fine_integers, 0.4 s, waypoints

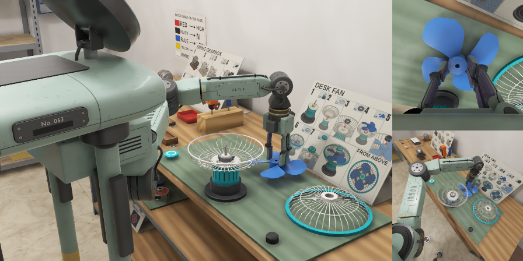R 787 26 77, 0 0 -100, 14 -99 0, 42. Base. Camera -253 -829 704, 59 72 -37, 77 -64 -2
78667,2622,7671,31318,2222,-10,4175,0,0,0

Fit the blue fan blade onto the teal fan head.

80900,2238,20536,30437,7725,-53,3035,-3,14,0
